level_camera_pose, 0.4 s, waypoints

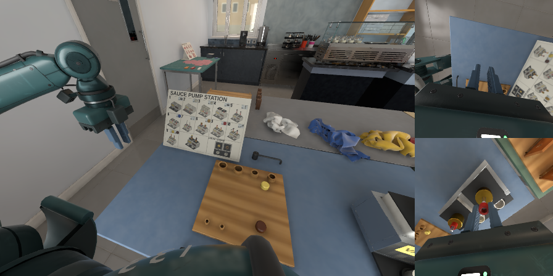R 703 273 101, 1 100 0, 64 0 -77, 20. L -245 259 305, 0 100 0, 34 0 94, 17. Base. Camera 519, 0 63 78, 100 0 0
R676568275501600500564500423020 L439565326500600500534500594017 B500500500

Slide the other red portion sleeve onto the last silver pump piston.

R676574275500600500564500423000
